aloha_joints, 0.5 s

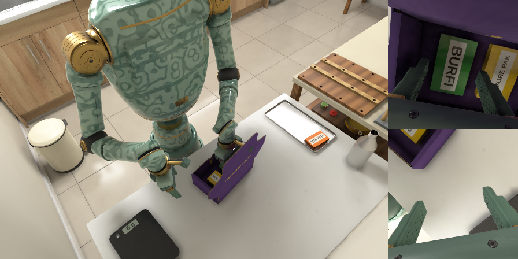R joints 7 20 -15 120 81 -134 14, 360 -192 157, 10 22 -97, 90 -44 0, 80. L joints 15 5 -44 93 40 -112 90, 373 58 49, 17 3 -98, 17 -99 0, 66. Torso joints 417. Base. Camera 801 -361 1001, -54 33 -77, 59 80 -7
[0.269, 0.092, -0.771, 1.618, 0.701, -1.952, 1.573, 0.60, 0.124, 0.348, -0.256, 2.100, 1.422, -2.333, 0.240, 0.72, 0.417, 0.000, 0.000, 0.000]

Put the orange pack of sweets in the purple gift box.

[0.098, 0.071, -0.444, 2.032, 0.915, -2.479, 1.764, 0.60, 0.125, 0.349, -0.256, 2.101, 1.424, -2.334, 0.242, 0.72, 0.417, 0.000, 0.000, 0.000]
